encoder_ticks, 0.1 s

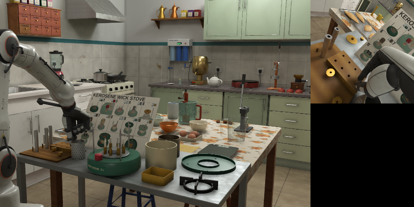R joints 9 3 117 -2 25 -12, 626 -61 65, 1 0 -100, 99 -12 1, 0, tips 21 53 177, 23 78 179, 9 62 105, -14 57 94, -30 55 84. Torso joints 359. Base. Camera -844 -562 483, 99 8 -15, 8 -100 1
2150,2085,3383,2023,2334,1913,0,21,53,177,23,78,179,9,62,105,-14,57,94,-30,55,84,359,0,0,2048

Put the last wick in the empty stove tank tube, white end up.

2150,2074,3373,2012,2358,1911,0,22,64,173,24,68,174,9,62,101,-14,57,90,-29,56,81,359,0,0,2048
